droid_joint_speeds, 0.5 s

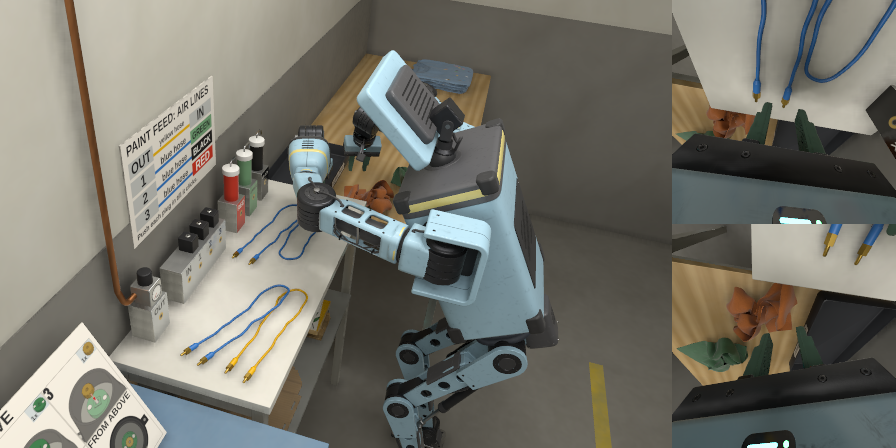R joints 132 60 -90 134 91 -108 140, 392 -300 104, 13 -29 -95, 92 38 1, 34. L joints 120 -9 -83 67 93 -80 -18, 497 -176 74, -2 -30 -95, 100 -5 0, 34. Torso joints 380. Base. Camera 76 1374 1059, 18 -80 -57, -96 -27 8

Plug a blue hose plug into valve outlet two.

[0.01, 0.00, 0.01, 0.00, 0.01, -0.01, 0.00, 0.69, -0.02, -0.04, -0.08, -0.06, 0.01, 0.08, -0.03, 0.69, -0.005, 0.000, 0.000, 0.000]
